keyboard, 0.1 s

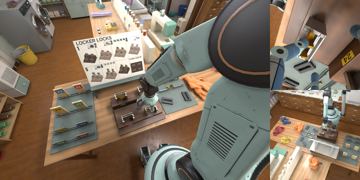R 91 591 272, 10 100 -2, -30 5 95, 95, tips 0 -22 151, 63 36 147, -63 36 147. Base. Camera 715, 0 83 56, 100 0 0

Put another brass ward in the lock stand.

> f2 x1
